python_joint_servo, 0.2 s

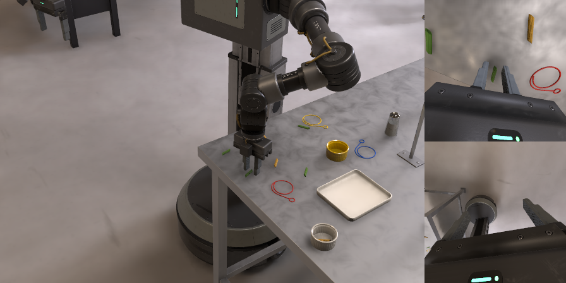R joints 133 38 -132 94 -75 32 138, 538 -374 303, 0 0 -100, 0 -100 0, 110. L joints 86 53 -112 114 -69 -12 -31, 425 357 13, 0 0 -100, 1 100 0, 28. Torso joints 780. Base. Camera 1487 1059 1087, -62 -50 -61, -62 78 -1
right.servo_j([2.316, 0.659, -2.308, 1.635, -1.309, 0.551, 2.404])
right.gripper.move(0.110)
left.servo_j([1.506, 0.921, -1.947, 1.996, -1.198, -0.206, -0.541])
left.gripper.move(0.028)
torso.move(0.780)
base.move(0.000, 0.000, 0.000)

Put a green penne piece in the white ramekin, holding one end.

left.gripper.move(0.006)
